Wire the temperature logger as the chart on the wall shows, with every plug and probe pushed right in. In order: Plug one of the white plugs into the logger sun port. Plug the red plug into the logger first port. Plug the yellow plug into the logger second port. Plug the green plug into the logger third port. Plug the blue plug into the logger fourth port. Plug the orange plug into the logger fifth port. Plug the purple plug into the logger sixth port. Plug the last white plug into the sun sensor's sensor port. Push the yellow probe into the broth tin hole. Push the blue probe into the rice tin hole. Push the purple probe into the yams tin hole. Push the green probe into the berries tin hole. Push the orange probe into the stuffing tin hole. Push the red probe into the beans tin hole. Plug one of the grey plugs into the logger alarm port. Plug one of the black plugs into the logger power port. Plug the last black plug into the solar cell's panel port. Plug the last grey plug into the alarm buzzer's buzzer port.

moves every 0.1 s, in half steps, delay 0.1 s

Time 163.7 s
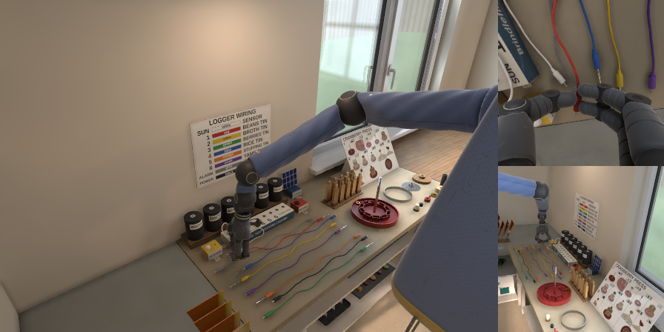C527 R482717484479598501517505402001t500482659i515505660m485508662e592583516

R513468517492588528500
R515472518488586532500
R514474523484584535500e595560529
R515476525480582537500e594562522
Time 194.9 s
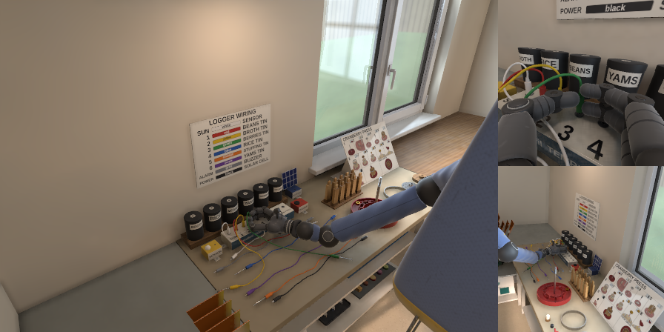C527 R494715538412507547547497588001t500486659i515508660m485512661e667658497

R508516495t500518488i500484491m500483491
R508516495
R506516494
R502510492
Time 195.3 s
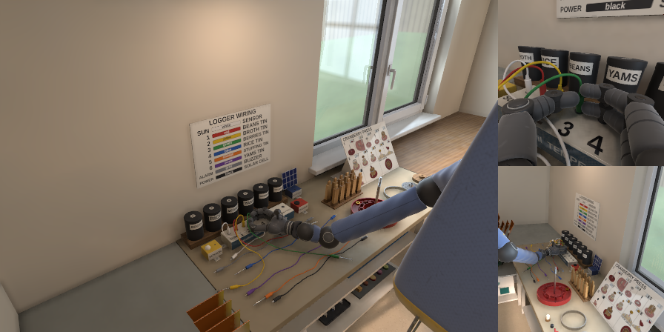C527 R495717538412507547547497588001t500486659i515507660m485511661e667658496

R500512493
hold
hold
R500512496
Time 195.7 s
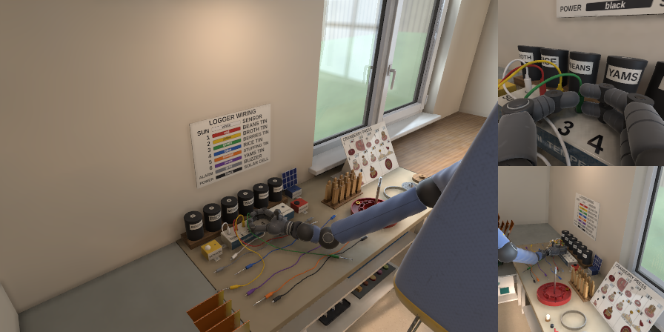C527 R495717538412507547547497588001t500486659i515507661m485512661e667658496

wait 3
R500506496501500498500t500517488i500485491m500485490
R499500497t500508494i500496495m500494494
Rt500497499i500509499m500505498
R502500497t500491500i500513499m500510499
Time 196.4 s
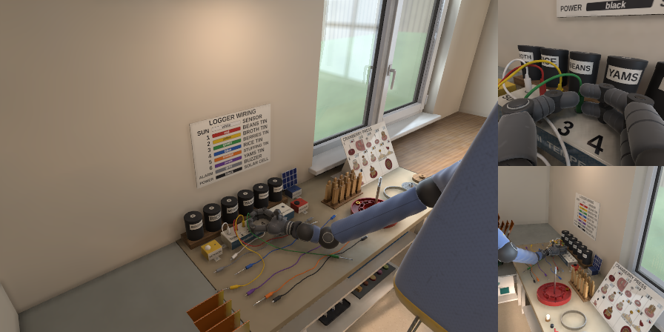C527 R495717538412507547547497588002t500486659i515508660m485512660e667658496

R511498490t500490500i500514500m500511500
R520494486i500509501m500510501
R534492478t500497500i500504501m500504500e531498502
R547490472501500498500t500500501m500500501e545492506
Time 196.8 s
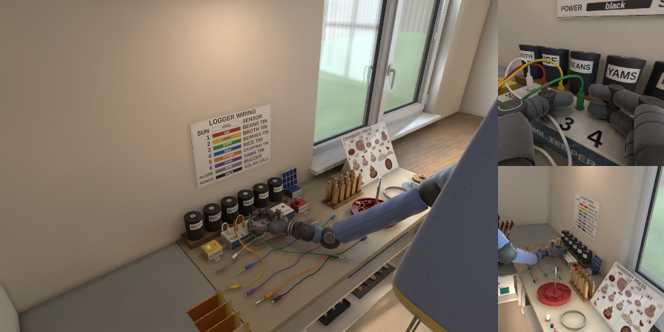C527 R498716536412507547547496588023t500476658i515522660m485523660e672658496

R569484471508500486500t500501500m500498500e568474522
R583474475515498472500t500501500i500499500e587448541
R589466488516494458500e596420558
R588460504513492447500e594400566
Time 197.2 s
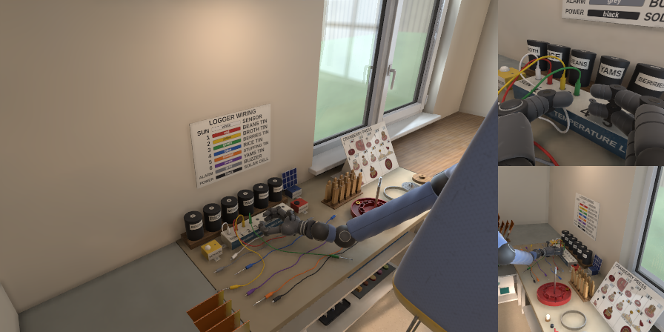C527 R514713531414517547545484588022t500477658i515522660m485522660e689648504

R587458518511490443500e586384570
R584458527511486443500e574376568
R585462533509482442500e562376560
R587470534507480441500e550380553
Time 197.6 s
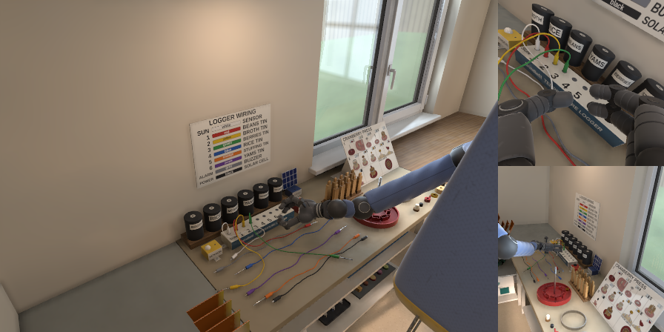C527 R533706535423546544526461588022t500477659i515521660m485522660e705624517

R587478534505478442500e532388547
R586486535502478443500e515400542
R588492536500476442500e499412537
R589496537499472443500e487418534
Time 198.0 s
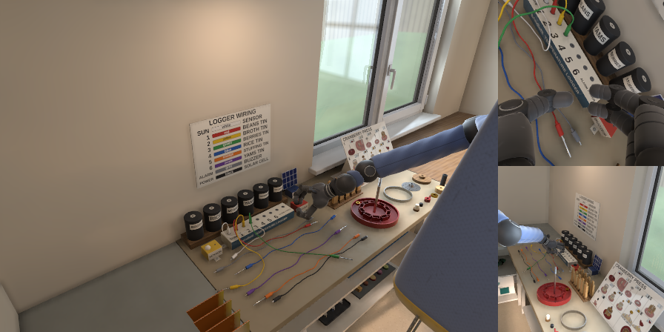C527 R553703542441572536494452587022t500477659i515521660m485522660e711603525

R588496539496470444500e472422535
R588498539495470443500e462432533
R589502537492470444500e454442530
R588508536488468446500e441454528
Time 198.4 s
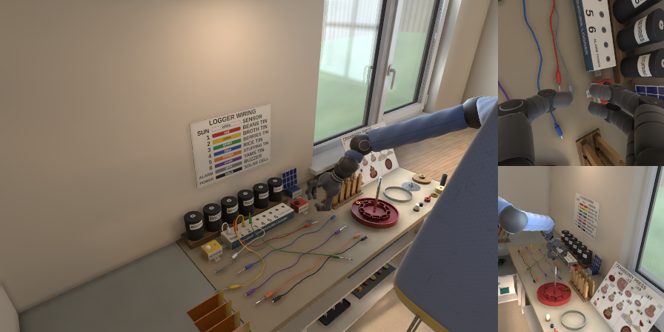C527 R574704551466591524458462582022t500477659i515521660m485522660e706589531

R582522535487468448500e433468525
R576538532486466450500e424482522
R560548524485466458500e421494518
R543548519489470468500e430508512
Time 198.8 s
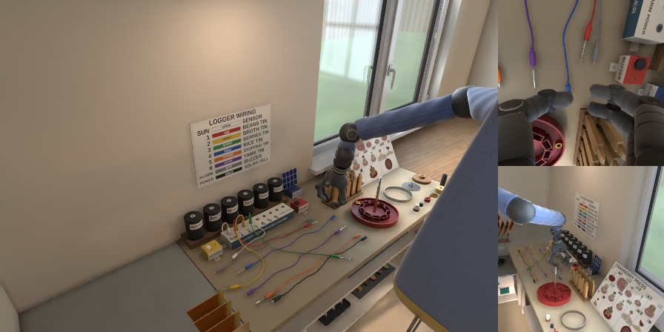C527 R592711558494599511429489570022t500477659i515521660m485522660e694584535

R529540513493482480500e455514505
R520528505
R511514502
hold
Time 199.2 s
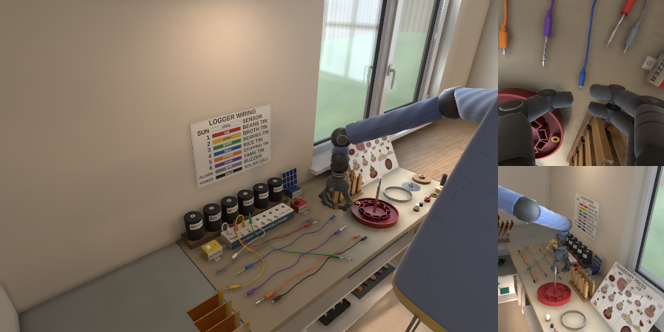C527 R598720560505600506421500562022t500477659i515521660m485522660e690587536

hold
R499496497
R499498497
R493510491
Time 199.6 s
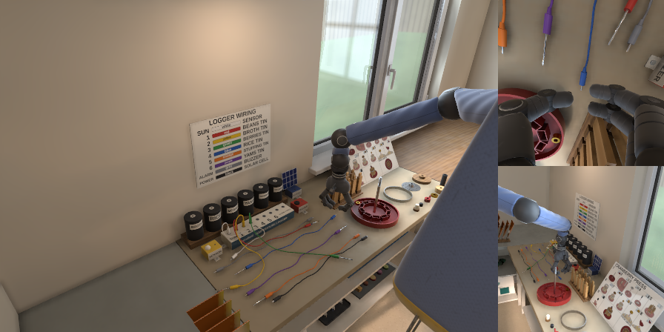C527 R598720561505600506421500562022t500477659i515521660m485522660e690587536

R486526485
R482532480
R484532481502498501500
R487532487
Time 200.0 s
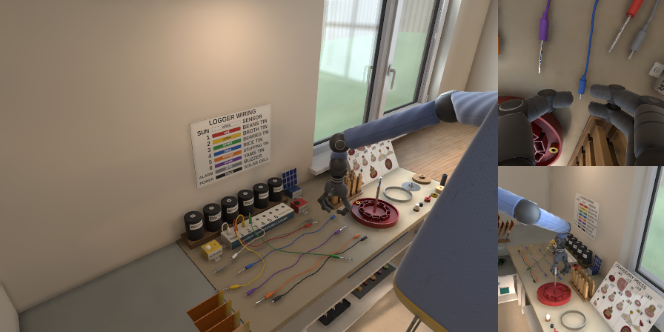C527 R595726558505600506421500562022t500477659i515521660m485522660e686591535

R493532491
R497526493
R500518496t500503500i500497500m500496500
Rt500504500i500495500m500495500
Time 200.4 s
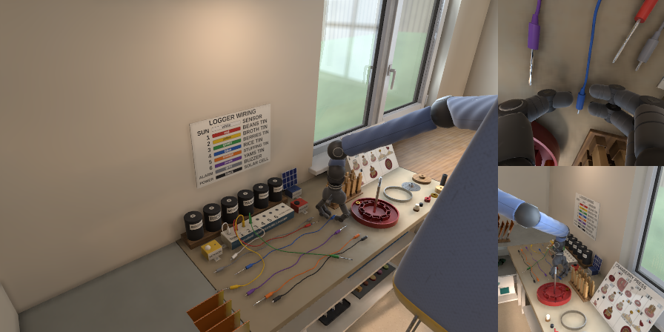C527 R594733556505600506421500561022t500477659i515521660m485522660e684595534

Rt500504500m500495500
Rt500504500i500496501m500495500
Rt500503500i500496501m500495500
Rt500503500i500496501m500495500
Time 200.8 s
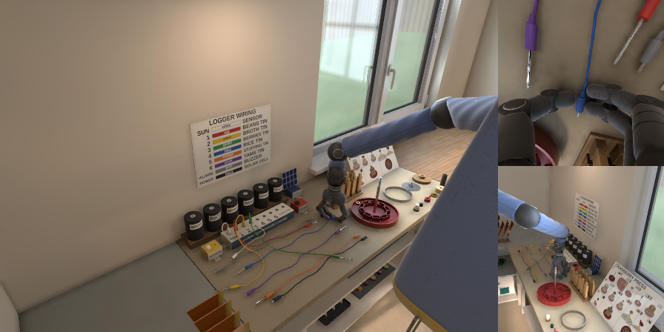C527 R594733556504600506421500561011t500482659i515516659m485516660e684595534

Rt500504500i500496501m500495500
Rt500504500i500496501m500495500
Rt500499500i500496501m500500499
Ri500495500
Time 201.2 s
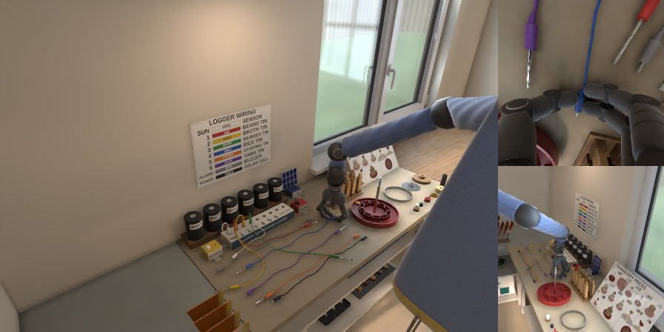C527 R594733557504600506421500561005t500484659i515512660m485512661e684595534

Rt500502499i500499500m500497499
Rt500505498i500499499m500496499
Rt500506497i500498498m500494498
R499498497t500511494i500494496m500491495
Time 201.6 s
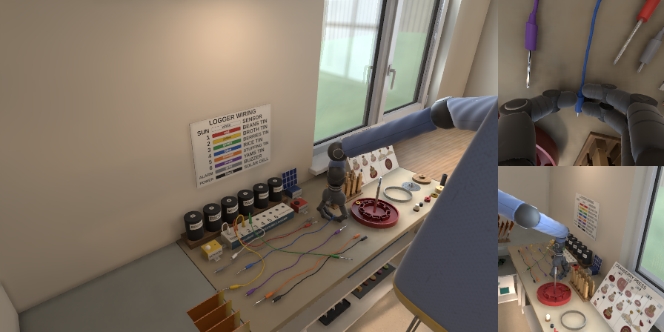C527 R594733556504600506421500561004t500484659i515511660m485512660e684595534

R498496499t500516490i500489493m500486492
Rt500517489i500487492m500485491
R499494497i500487493m500485492
R497486493t500517489e496490502
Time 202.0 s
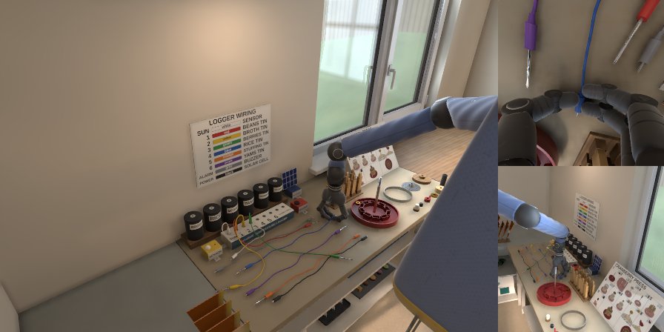C527 R594733557505600506421500561002t500486658i515510659m485511660e684595534

R493474491i500487493m500484491
R488458488t500518489
R481444484502500501500
R473428479504512509500
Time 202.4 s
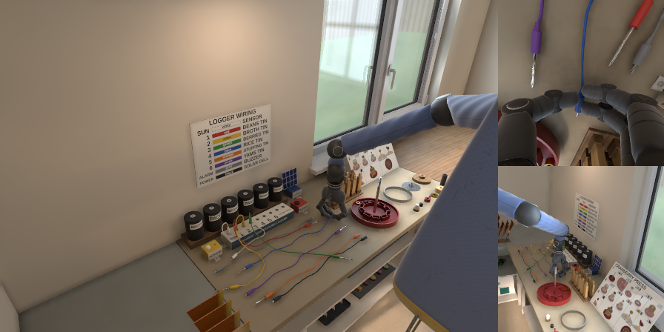C527 R592727555504600507421499561002t500486658i515510659m485511660e685591535

R463418476508526519500
R449422472510534530500e551484496
R433436471511536539500
R419456472512536549500
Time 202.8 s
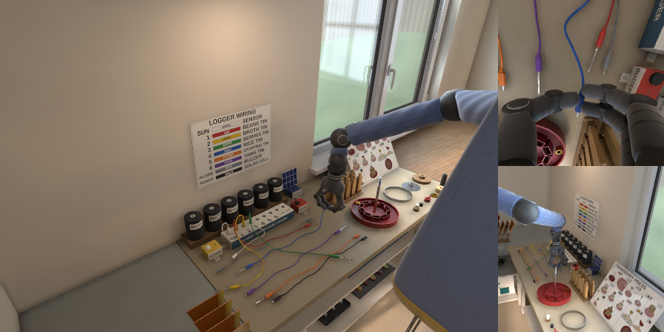C527 R583711550489598514436482575001t500486659i515510659m485511660e695588534

R409474473511536556500
R406484474509534559500e558556470
R405488476508532561500e550562467
R409490476505530561500e544572461
